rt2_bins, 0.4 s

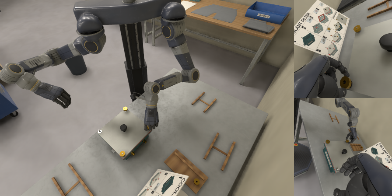R 266 -436 322, 0 -1 -100, 26 97 -1, 40, tips 15 19 124, 21 74 126, 4 74 125, -13 75 122, -28 76 109. L 412 -19 128, 0 0 -100, -95 30 0, 7, tips 3 -31 124, 27 -62 125, 6 -44 69, -10 -42 62, -22 -40 56. Base. Camera 855 -88 916, -64 10 -76, 22 97 -5

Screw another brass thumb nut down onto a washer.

0 128 128 128 128 128 128 149 128 128 128 128 128 128 128 128 128 128 128 128 128 128 128 128 128 128 128 128 128 236 121 140 130 135 118 130 128 128 128 128 128 128 128 128 128 128 128 128
